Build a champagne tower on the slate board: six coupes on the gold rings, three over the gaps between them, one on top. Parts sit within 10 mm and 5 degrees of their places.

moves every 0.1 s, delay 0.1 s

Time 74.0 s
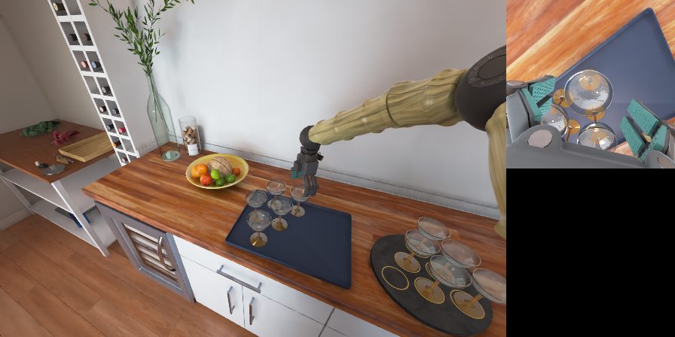C534 R553637414500600500525500403112e585515316

hold
hold
R499508501
R499518502
R500526502
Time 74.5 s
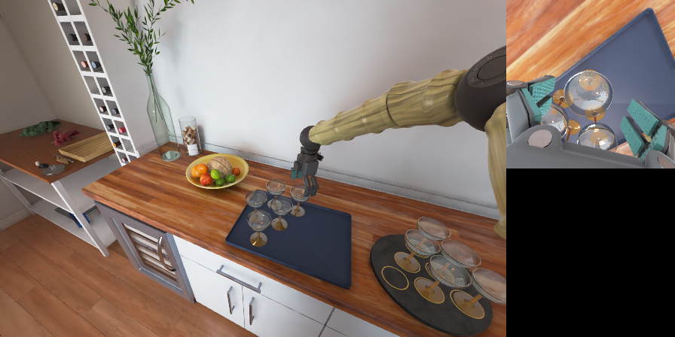C534 R553638414500600500525500403112e585516317

R500527502
R499521500e501512506
R500512499e502507503
R500506499e501503501
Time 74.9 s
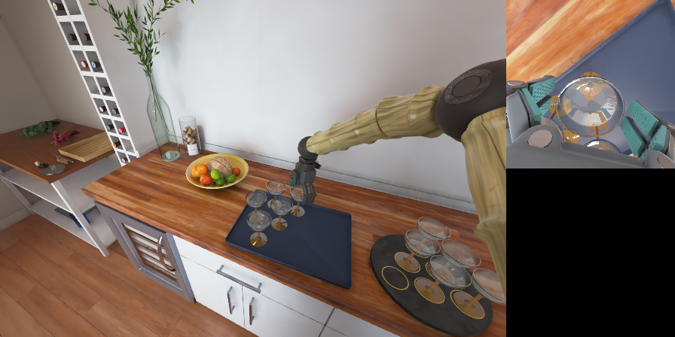C534 R553648415500600499525499403112e584522320

hold
hold
R500499500500501500473
hold
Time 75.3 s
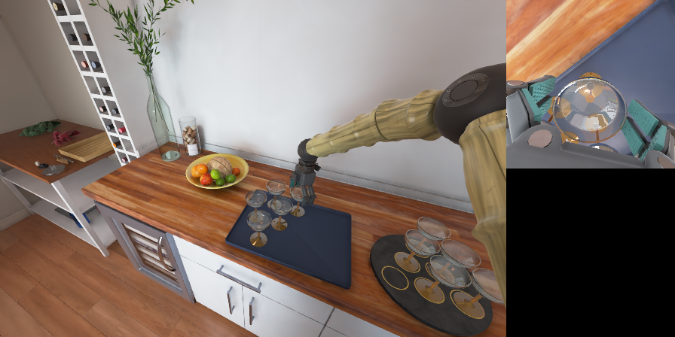C534 R553650415500600500526500403112e584523321

hold
hold
hold
hold
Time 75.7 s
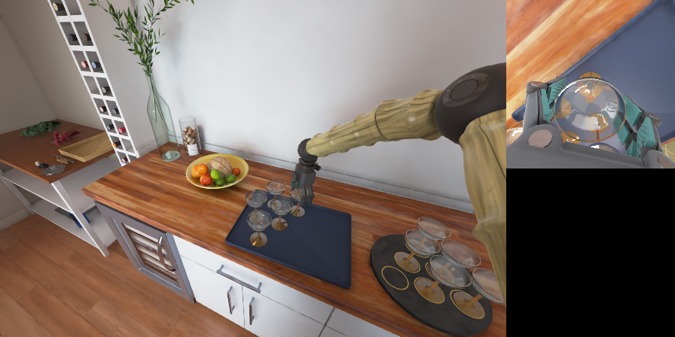C534 R553650415500600500525500403089e584523321

R499500500501500500495
hold
R500501500
R500501500500500500500
hold
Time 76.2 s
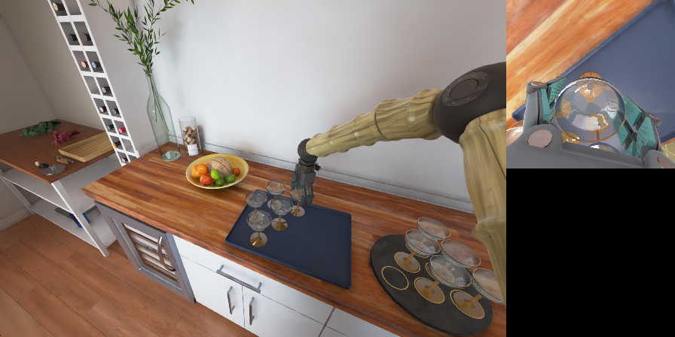C534 R553650415500600500525500403089e584523321

hold
hold
R500494499500500500490
R501486498
R507479492
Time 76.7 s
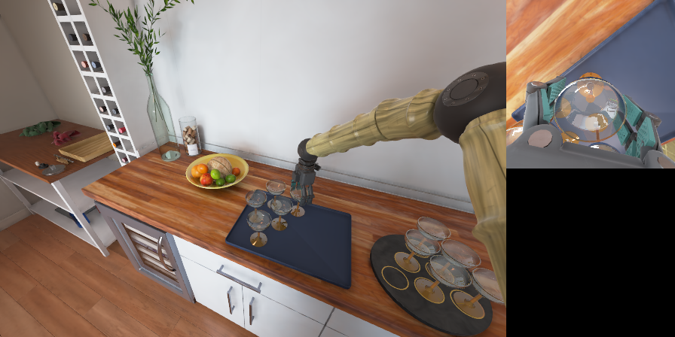C534 R553649414500600500525500403089e584522320

R513476483
R522475474500501500500e521473476
R529477466500502500500e526471471
R533479462e527471468
